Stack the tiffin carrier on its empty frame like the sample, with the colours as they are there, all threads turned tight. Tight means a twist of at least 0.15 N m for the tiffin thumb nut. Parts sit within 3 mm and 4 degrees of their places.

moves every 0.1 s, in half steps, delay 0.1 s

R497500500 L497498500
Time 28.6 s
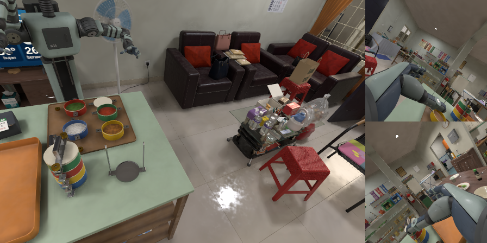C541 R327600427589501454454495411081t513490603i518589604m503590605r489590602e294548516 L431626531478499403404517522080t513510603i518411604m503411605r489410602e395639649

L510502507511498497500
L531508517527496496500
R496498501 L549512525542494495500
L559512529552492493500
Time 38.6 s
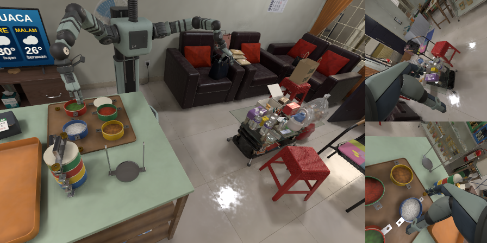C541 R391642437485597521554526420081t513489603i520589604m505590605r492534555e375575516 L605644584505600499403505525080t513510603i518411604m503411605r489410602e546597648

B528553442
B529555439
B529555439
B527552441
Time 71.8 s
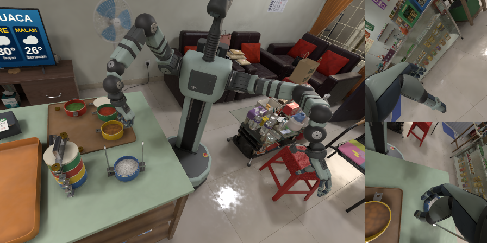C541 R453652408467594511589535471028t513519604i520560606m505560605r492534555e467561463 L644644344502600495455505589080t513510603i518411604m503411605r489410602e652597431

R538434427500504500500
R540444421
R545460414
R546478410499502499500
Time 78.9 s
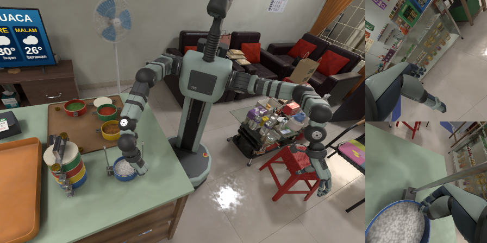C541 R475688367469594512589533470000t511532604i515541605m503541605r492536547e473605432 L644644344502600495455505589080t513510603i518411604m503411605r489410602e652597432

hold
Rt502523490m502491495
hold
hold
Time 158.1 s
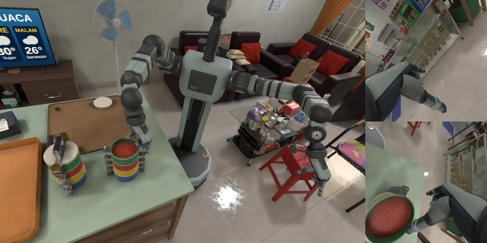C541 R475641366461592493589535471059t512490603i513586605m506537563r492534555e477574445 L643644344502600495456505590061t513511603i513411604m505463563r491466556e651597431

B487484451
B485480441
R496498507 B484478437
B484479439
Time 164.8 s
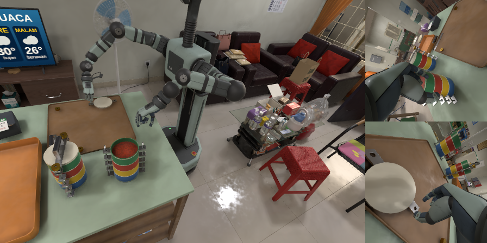C541 R380690483485599493543500410021t513516604i513561605m505537562r492534555e414599543 L473648405497598479597508523024t513487604i513437605m505463562r491466555e565596417

L445530590493536501500t500501500i500497500m500500501
Ri500501500 L445530590493538501500i500498500e442500492
L444530589493538501500e439504492
L444530589493538501500
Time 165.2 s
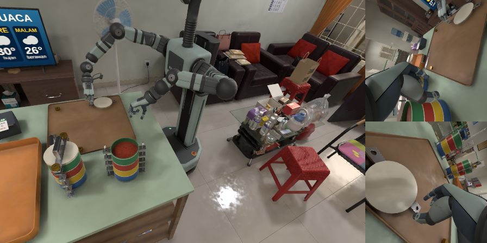C541 R380690483485599493543500410025t513514604i512565605m505537562r492534556e414599543 L462654422491597476600508498025t513487604i513435605m505464563r492466556e556595416

L445530590493538501500m500500499
L447530589493536501500t500499500
L445530587494536503500
L445530587494538503500e416520512
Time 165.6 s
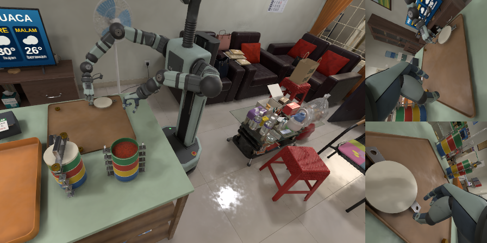C541 R380690483485599493543500410025t513513604i513565605m505537562r492534556e414599543 L449661442484595474595508469025t513487604i513435605m505463562r492466556e540595417

L445530587493538501500
L447530589493536501500
L447532589493536501500
L445530587493536501500e418524536
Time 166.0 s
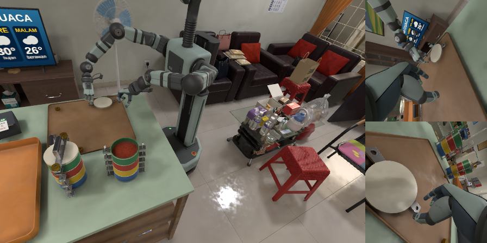C541 R380690483485599493543500410025t513513604i513565605m505537562r492534556e414599543 L436668461476594475582506443025t513487604i513435605m505463562r492466556e521597421

L447530586493536501500
L447530586493534501500
L447530586494534503500
L448532584496532501500e430530560
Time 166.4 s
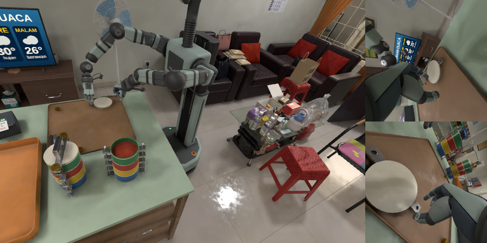C541 R380690483485599493543500410025t513513604i513565605m505537562r492534556e414599543 L424675481469592478563503422025t513487604i513435605m505463562r492466556e503602431

L455538574496528501500e437540559
L464546560496522501500
L481548532499512501500
L496544510
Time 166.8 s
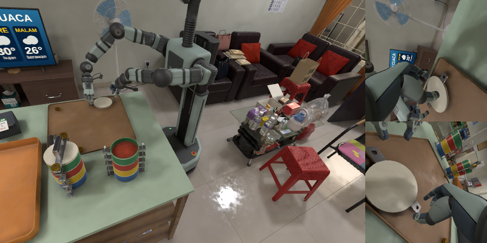C541 R379690484485599493543500410025t513513604i513565605m505537562r492534556e414599543 L412685499464592482544500410025t513487604i513435605m505463562r492466556e488611445

R504498499 L503524500
L504506499
hold
hold
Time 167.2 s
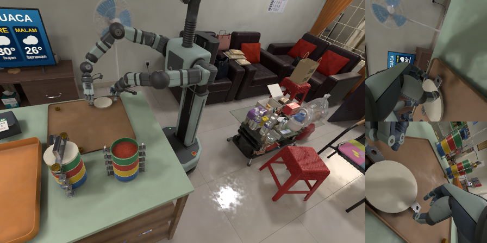C541 R380690483485599493543500410025t513513604i513565605m505537562r492534556e414599543 L412690499463591483543500410025t513487604i513435605m505463562r492466556e488613445

hold
hold
R504498499 L503498497
L504498496
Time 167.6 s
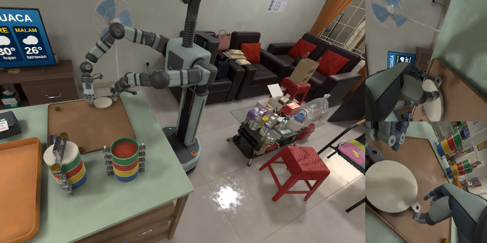C541 R380690483485599493543500410025t513513604i513565605m505537562r492534556e414599543 L412690499463591483543500410025t513487604i513435605m505463562r492466556e488613445

R504496499 L506498497
hold
hold
R501510501 L504512504
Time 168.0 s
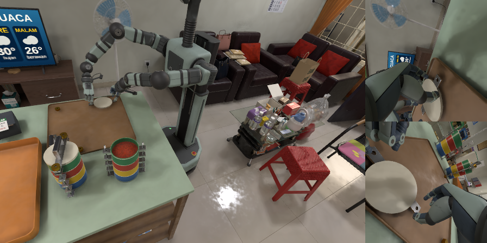C541 R380690483485599493543500410025t513513604i513565605m505537562r492534556e414599543 L412690498463591483543500410025t513487604i513435605m505463562r492466556e488613445

R500522503 L504524507497500500500
R501520501500498500500 L504524504
R503512500 L503518503
R503506500
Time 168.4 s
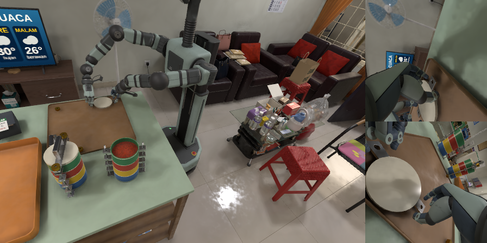C541 R379694483485599493544500410025t513513604i513565605m505537562r492534556e413602543 L412695499464591482543499410025t513487604i513435605m505463562r492466556e487615446

hold
L504498499
hold
Rt500502500i500499500 L503500500t500499500i500501500
